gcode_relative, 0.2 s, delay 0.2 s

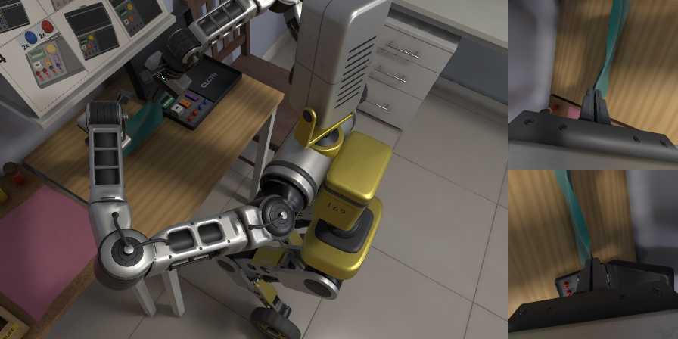R 491 29 141, 41 17 -90, 91 -2 41, 2. L 496 220 142, 40 -18 -90, -91 2 -41, 2. Base. Camera -42 586 939, 20 -52 -83, -87 -48 9

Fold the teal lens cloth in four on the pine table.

T1 G91 G1 X0.0 Y0.0 Z0.0 A0.0 B0.0 C0.0 S5.5
T2 G91 G1 X0.0 Y0.0 Z0.0 A0.0 B0.0 C0.0 S5.1
